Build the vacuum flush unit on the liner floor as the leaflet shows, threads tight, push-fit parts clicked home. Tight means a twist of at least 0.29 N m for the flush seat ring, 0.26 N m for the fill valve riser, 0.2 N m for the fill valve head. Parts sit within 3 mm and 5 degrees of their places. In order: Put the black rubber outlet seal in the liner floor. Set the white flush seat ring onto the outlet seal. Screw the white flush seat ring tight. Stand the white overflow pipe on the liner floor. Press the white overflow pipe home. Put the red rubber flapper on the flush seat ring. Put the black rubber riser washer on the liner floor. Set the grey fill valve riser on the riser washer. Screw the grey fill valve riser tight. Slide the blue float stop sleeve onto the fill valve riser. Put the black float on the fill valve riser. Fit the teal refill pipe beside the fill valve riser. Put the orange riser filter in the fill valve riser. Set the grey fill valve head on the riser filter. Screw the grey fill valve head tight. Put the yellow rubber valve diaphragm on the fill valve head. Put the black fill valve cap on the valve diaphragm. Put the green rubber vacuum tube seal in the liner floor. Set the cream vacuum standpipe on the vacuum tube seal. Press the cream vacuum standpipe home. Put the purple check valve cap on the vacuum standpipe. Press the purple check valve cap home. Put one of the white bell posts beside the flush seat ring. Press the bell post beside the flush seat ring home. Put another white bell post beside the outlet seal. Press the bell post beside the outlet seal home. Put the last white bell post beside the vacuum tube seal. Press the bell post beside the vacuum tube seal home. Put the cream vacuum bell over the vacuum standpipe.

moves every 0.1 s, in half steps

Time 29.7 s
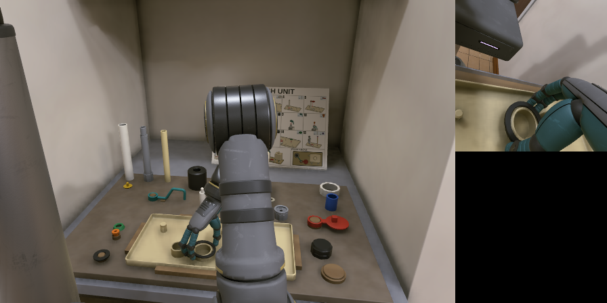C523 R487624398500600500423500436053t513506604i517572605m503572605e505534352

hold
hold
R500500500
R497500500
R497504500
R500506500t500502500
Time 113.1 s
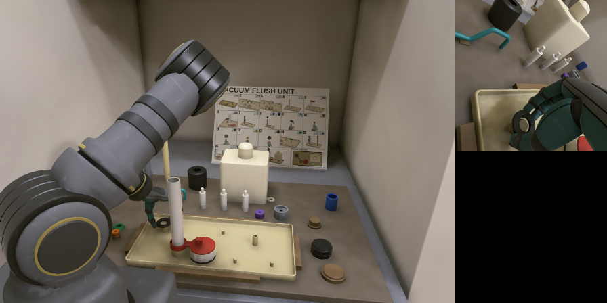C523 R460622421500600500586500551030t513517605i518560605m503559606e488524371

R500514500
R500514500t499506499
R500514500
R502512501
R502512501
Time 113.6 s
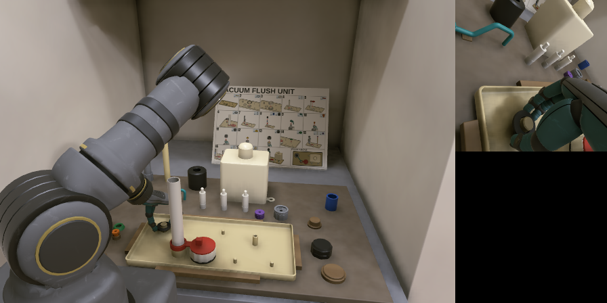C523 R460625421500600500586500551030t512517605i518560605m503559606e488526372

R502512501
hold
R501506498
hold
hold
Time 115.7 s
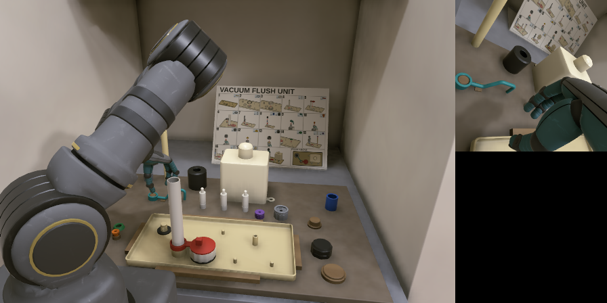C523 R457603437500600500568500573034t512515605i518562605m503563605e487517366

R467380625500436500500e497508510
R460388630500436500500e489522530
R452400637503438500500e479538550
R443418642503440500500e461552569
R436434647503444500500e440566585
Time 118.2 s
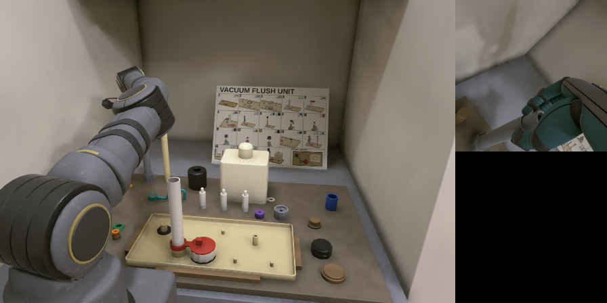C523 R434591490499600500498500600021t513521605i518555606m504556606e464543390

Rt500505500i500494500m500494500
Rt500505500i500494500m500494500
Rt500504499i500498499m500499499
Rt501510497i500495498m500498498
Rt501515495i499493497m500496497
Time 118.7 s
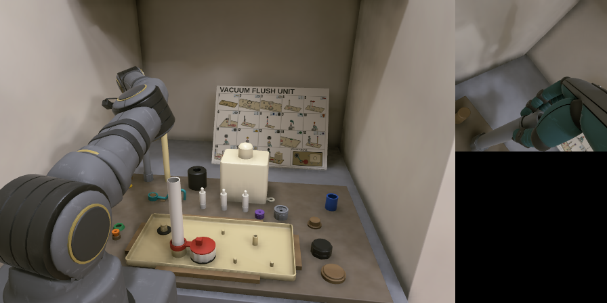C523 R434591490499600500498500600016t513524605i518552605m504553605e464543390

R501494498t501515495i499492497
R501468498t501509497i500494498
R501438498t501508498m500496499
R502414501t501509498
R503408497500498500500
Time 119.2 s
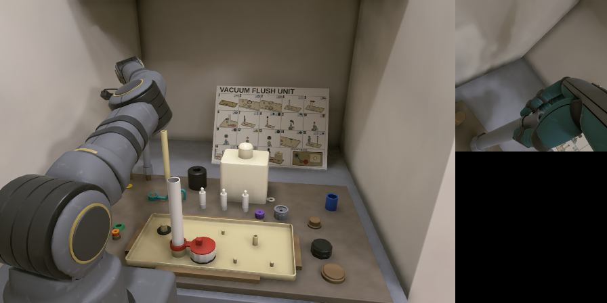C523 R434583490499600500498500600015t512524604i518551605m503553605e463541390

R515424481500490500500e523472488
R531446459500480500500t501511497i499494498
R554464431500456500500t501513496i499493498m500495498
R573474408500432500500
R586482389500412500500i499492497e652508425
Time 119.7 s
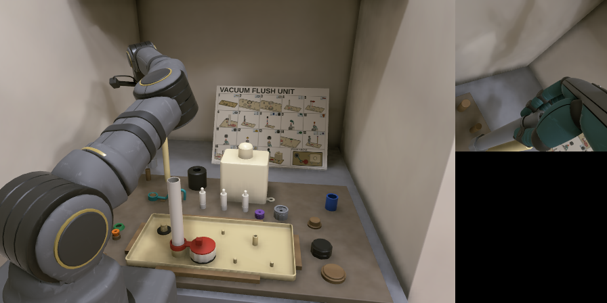C523 R442574481500600500476500597015t512525604i518551605m503553605e475535384

R592486379500398500500e639530422
R594490376500392500500e617550430
R594494376502388501500
R592500379500388503500
R589506382500388503500
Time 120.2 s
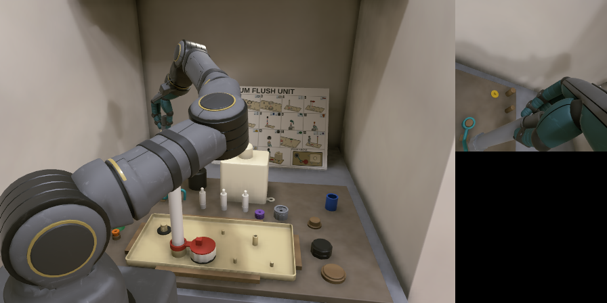C523 R458573461501600500424501565014t512525604i517551605m503553605e497542371

R584512385499386502500
R579516389499386502500e519536487
R573520392499386502500
R566522394499388502500
R558522398499388502500e506490489
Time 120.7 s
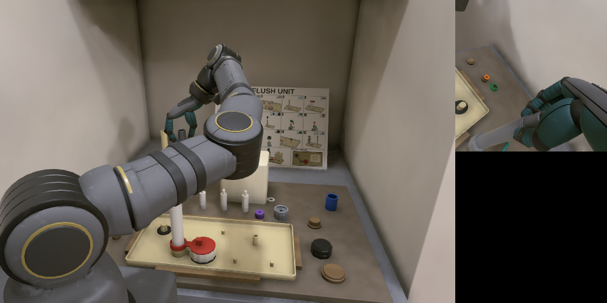C523 R473576438501600501400501492014t512525604i517551605m503553605e502549367

R550522401497388500500e503464484
R535520410497394500500e499444486
R519518420497406500500e497438482
R495512431497432500500e499440476
R468504445497456500500e498446477
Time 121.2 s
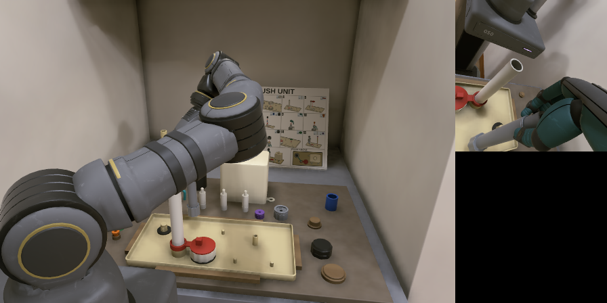C523 R478580422500600501423501437014t512525604i517551605m503553605e503540364

R431496464e493458486
R405492484
R405500499t501508498i500495499m501496498
R422512506499500502500
R452514507t501509497
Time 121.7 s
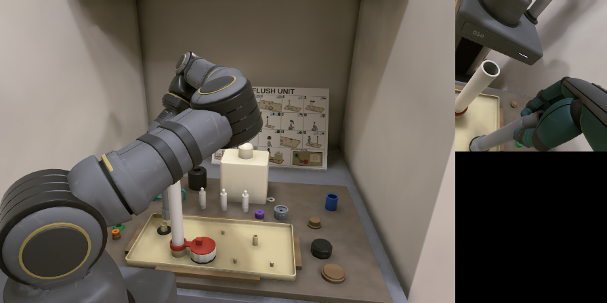C523 R463580420500600500427500432015t512524604i518551605m504553605e500535364

Rt501509498
hold
hold
hold
R500500500
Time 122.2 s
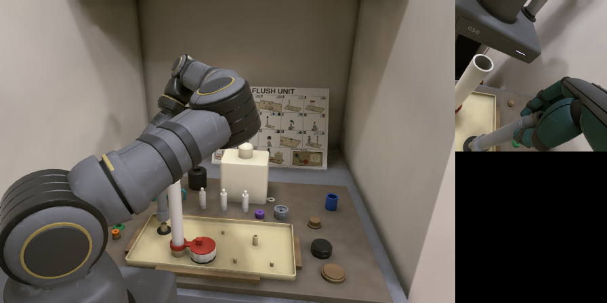C523 R461581420500600500427500432015t512524604i518551605m504553605e500535365

R500502500
R500506500497500500500
R501512498496500499500
R501512498
hold
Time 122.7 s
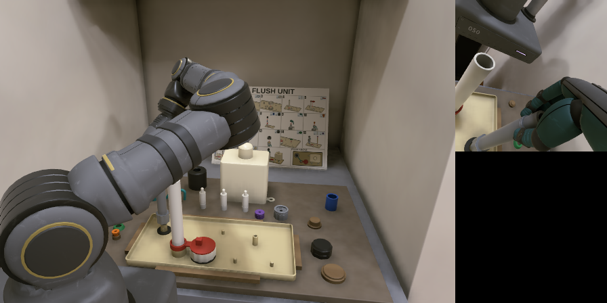C523 R461583420500600498427499432015t512524604i518551605m504553605e500536366

R500504500498500499500
R500500500
hold
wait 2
R501500498
R501504498
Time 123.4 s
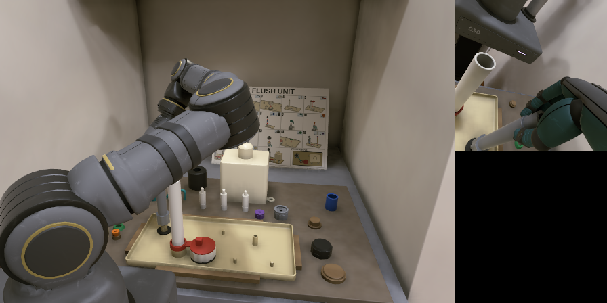C523 R461583420501600498427499432015t512524604i518551605m504553605e499536366

R501508498
R500510500t502509498m500496499
R500510500
R500512500
R500512500
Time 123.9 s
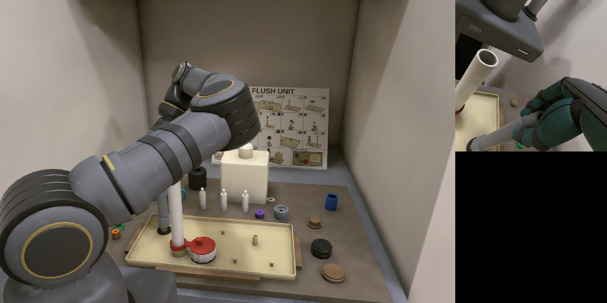C523 R461585420501600498427499432015t513524605i518551605m504553605e500537366

R500512500
R500512500
R500510500
hold
hold
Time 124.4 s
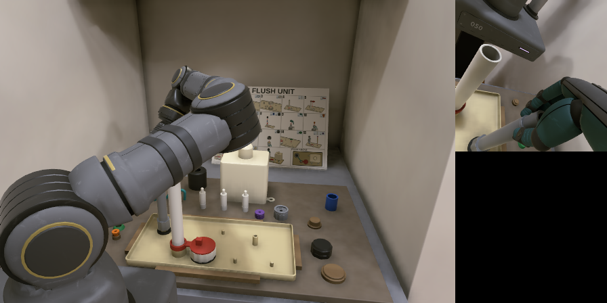C523 R461587420501600498427499432015t513524605i518551605m504553605e500537366

hold
R501500498500550500500
R500500500498600499500e544482425
R498500499500644500500
R497500500500662500500t502510497i500494498
R499500502500670500500t502512497i499493498m500495498
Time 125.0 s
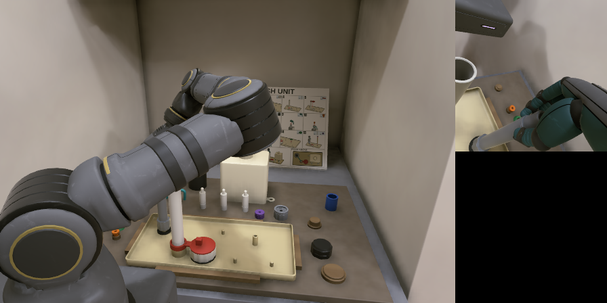C523 R460587420501600498402500482014t512525604i518551605m504553605e506533354

R497500503500674503500t502513496i499493497m500494497
R497500503500674503500
R499500504503674503500
R502500504502670501500m500494498e332328440
R502500504503664500500e281338473
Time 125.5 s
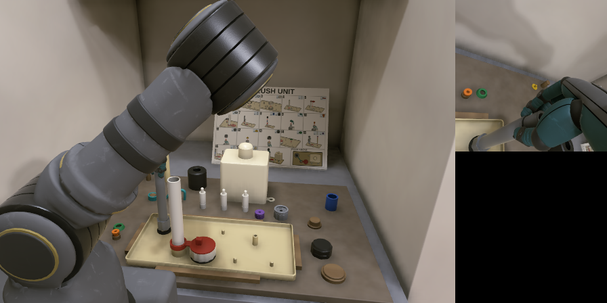C523 R460587420499600498441501580014t513525604i517551605m503553605e496509332

R502502504503638503500
R502502504503610503500
R503502503503584503500e331454514
R503502503502572501500
R502504501500566500500
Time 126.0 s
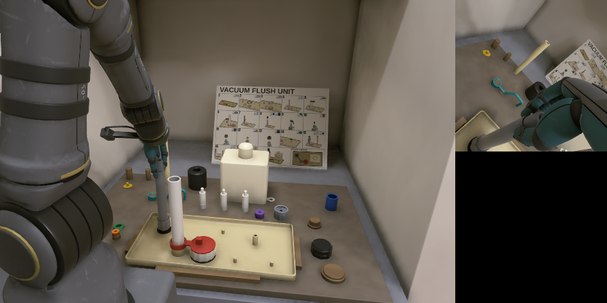C523 R460587421498600501510499599014t513525604i517551605m503553605e459492332

R502506501499574502500
R503506503499592502500
R506500505503612500500e435506535
R509498505503634497500e403516552
R510496503503652497500e367532567
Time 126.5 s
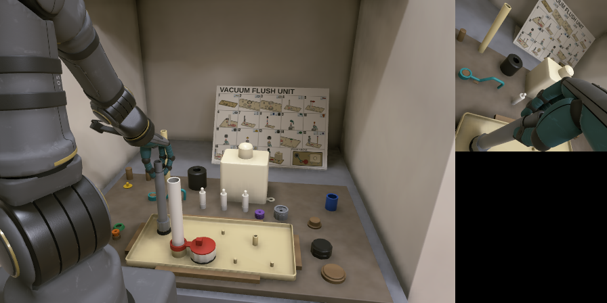C523 R460588421498600501564500577014t513525604i517551605m503552605e447492338

R510496503503666497500e352552583
R507498501501672498500e364570596
R504500498503672500500t499514496i500495499m500498499e381590607
R503502497502672501500
R501502496502672501500
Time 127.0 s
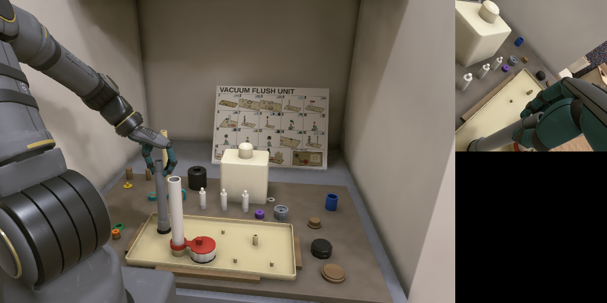C523 R461587421503600502598498480014t512523604i517549605m503551605e423504355

R500502497500670503500e487596616
R500502497500632503500t502515496m501497499
R500500500499584502500
Rm500495498
Rt504514496m500495498
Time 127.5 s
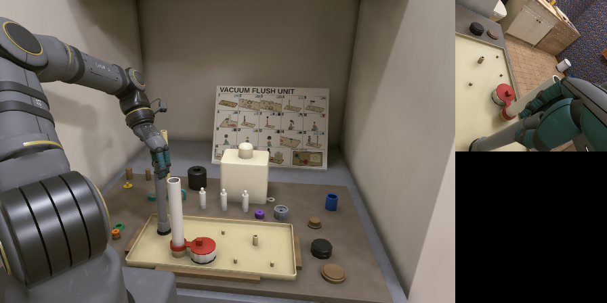C523 R462588421504600500555498416014t510524604i518549605m504553605e422517370

Rt505514496
Rt504510498i500498499m500496499
Rt503508498i500498499
R497498500502498504500t501503499i500499499m500498499
R494500501501492508500t499500500i500499500m500500499
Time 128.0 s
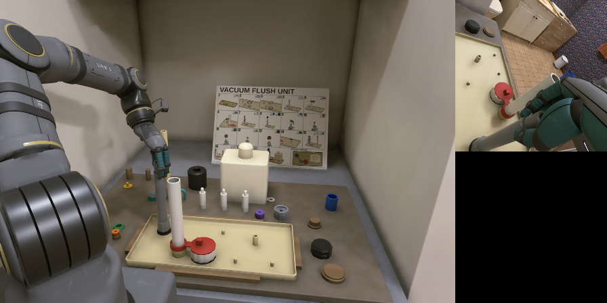C523 R461588421503600500553498415015t511524604i518550605m503553606e422517371

R493500502501456508500t499499500i499500500m500501500e479484472
R493498502501408506500t500498500i500501500m500502500
R496498502500366503500t500498500i500502500m500502500e472440407
R497498500500342500500t500495500i500504500m500504500
R497498500500332500500t501495500i500508500m500505500e527412379
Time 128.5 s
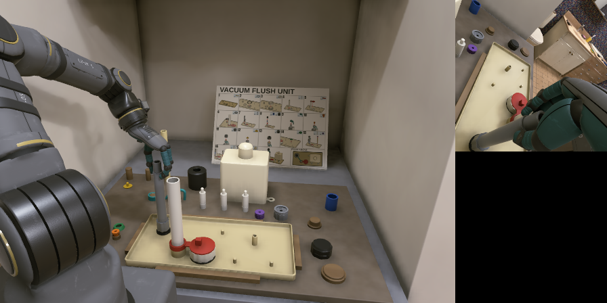C523 R460587421499600501589501455022t511521604i518554605m503557605e418510360

R497498500501328498500t501497500
R496498499501326498500t501499500i500504500e594412386
R495502496501326498500t501500500e632420399
R494504495498330499500e679434417
R492510494500334500500e725460434
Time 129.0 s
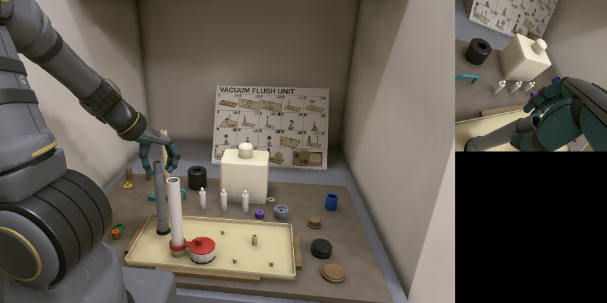C523 R461586421500600501580499559030t512518604i518561605m503561605e435494339

R491510495499342502500
R493508496502352501500
R497502497502360501500e757576458
R501500498503366500500e752618464
R504500501503368500500e729652476
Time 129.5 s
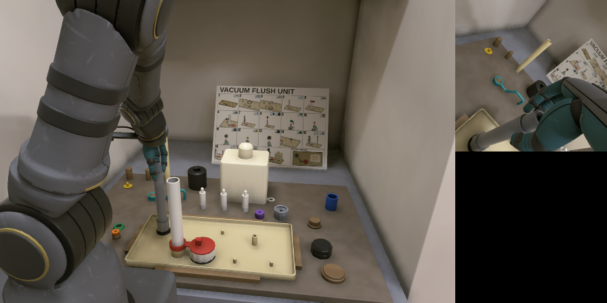C523 R459587420499600499497501600030t512518604i518561605m503561605e482498330

R504502501503362500500e700686499
R502502501503352500500
R501502498502342501500
R501502498502334501500
R500502497500328503500e525640621
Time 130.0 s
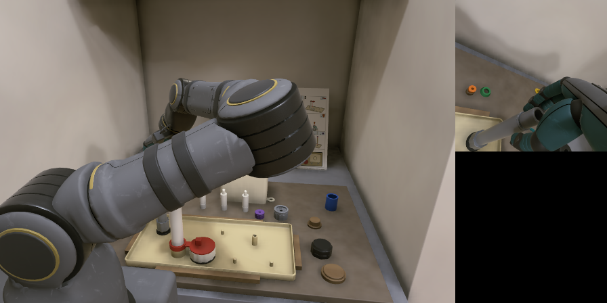C523 R460587420501600500418501557030t512518604i518561605m503561605e512533335

R500502500500326503500
R500502500500324503500
R502500501502326501500e439538647
R500498503502344501500t500504500i500495500m500495500
R500496503500392500500t500510500i500490500m500489500e447498583
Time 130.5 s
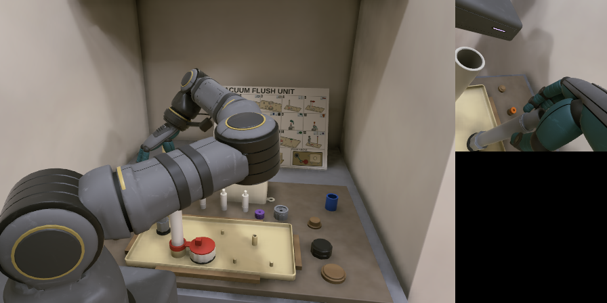C523 R461587420499600501412500452028t512519604i518560605m503560605e506547361

Rt500502500i500498500m500499500
R502496501500478497500t501506499i500496499m500498499
R501498498501514498500t501510497i500494498m500498498
R500498500501564498500t501512497i500492498m500495499
R500498497500614500500e552488411
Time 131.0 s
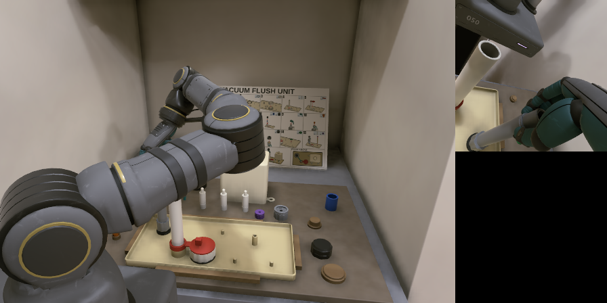C523 R460587420499600501421500438016t513526604i518554605m503554605e504545365

R500498497499648502500i499493498
R498498499499664502500t502511497i499493498m501495498
R497498500500670503500t503512497e533436353
R497498500500672503500
R497498500502670504500
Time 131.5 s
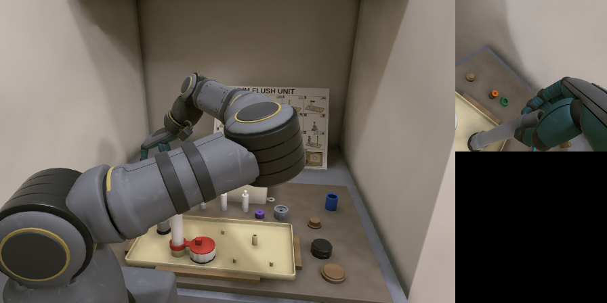C523 R460587420501600500406501533015t512526604i518553605m504554605e512537341

R497498500502666504500
R499500502502656504500e364302442
R499500502502648504500e317308477
R497500500502642504500e282334504
R496500502502638504500e259370522
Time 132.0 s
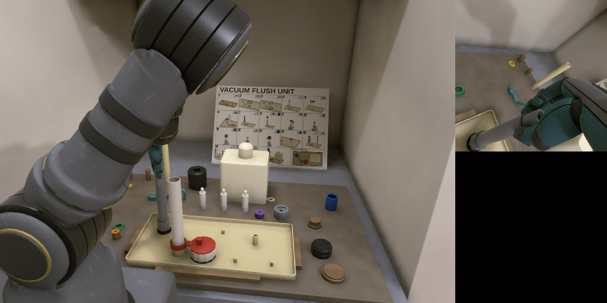C523 R460587420501600500470501595015t513526604i518553605m504554605e488503330

R496502502502640504500
R497502503500650503500
R502500504502660501500
R503498505503668500500e273526565
R502500504503672500500
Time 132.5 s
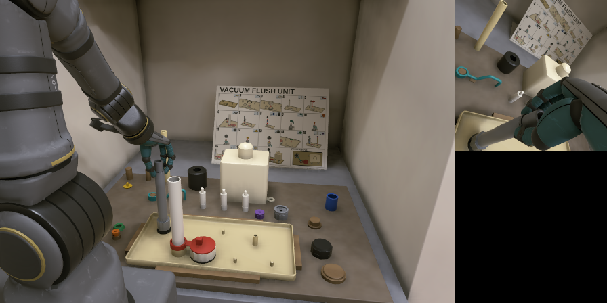C523 R460587421499600500568501573015t512526604i518553605m504554605e443492337

R502502501500672500500e344570592
R500506500499672502500
R498506499497672503500e422590617
R498504499497672503500
R501502498497672503500e489592623
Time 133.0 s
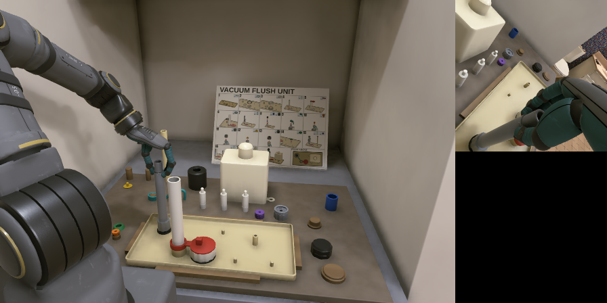C523 R460587421500600501596501471015t512526604i518553605m504554605e419507356

R501500498497656503500
R501498498497612503500
hold
R500498500
hold
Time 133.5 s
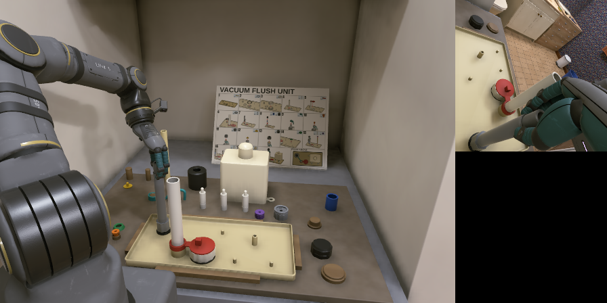C523 R460588421499600501554501416015t512526604i518553605m504554605e421517370

hold
Rt504512496
R502498501498500499500t502508498i500495499m500497499
R502498501498498499500t500502500i500499500m500499500
R502498501500482497500t499499500i500501500m500501500
